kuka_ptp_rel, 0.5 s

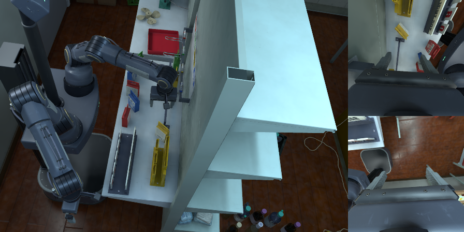R joints 51 -3 -5 93 -12 73 -54, 226 -549 222, 0 0 -100, 0 -100 0, 110. L joints -58 60 -52 49 19 96 -64, 503 -69 257, -1 10 -100, -100 -8 0, 80. Torso joints 560. Base. Camera 459 -895 1436, 7 55 -83, 99 7 13

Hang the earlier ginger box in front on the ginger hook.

R: PTP_REL {A1 0.04, A2 0.02, A3 -0.05, A4 0.23, A5 0.02, A6 -0.27, A7 -0.04}
L: PTP_REL {A1 2.30, A2 5.73, A3 7.43, A4 4.90, A5 -4.11, A6 -14.29, A7 -23.54}
SET_torso({t1 1.5})
